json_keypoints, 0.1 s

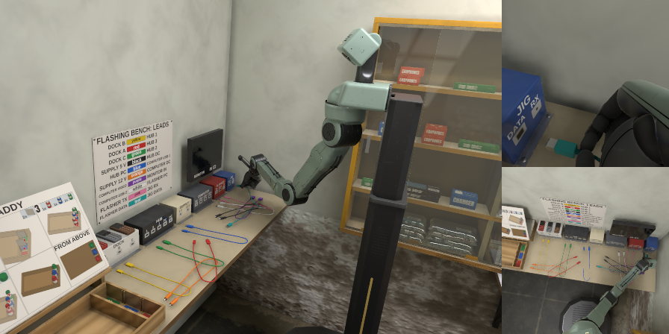R 632 -474 38, 48 7 -87, -10 -99 -13, 0, tips 23 45 128, 25 63 131, 8 53 81, -13 50 73. Base. Camera -84 1369 817, 33 -89 -31, -93 -37 7
{"arm": {"points": [574.0, -482.3, 142.5, 633.0, -464.5, 39.1, 631.0, -484.3, 36.5], "thumb": [22.8, 44.9, 128.4], "index": [25.1, 62.8, 130.6], "middle": [8.2, 52.6, 81.5], "ring": [-13.2, 49.5, 72.6]}, "base": [0.0, 0.0, 0.000]}

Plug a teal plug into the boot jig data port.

{"arm": {"points": [584.7, -484.0, 134.4, 650.4, -468.9, 34.7, 649.1, -488.8, 32.8], "thumb": [22.5, 48.3, 126.9], "index": [26.3, 58.9, 128.5], "middle": [8.2, 53.0, 80.0], "ring": [-13.2, 50.0, 71.2]}, "base": [0.1, 0.0, 0.000]}
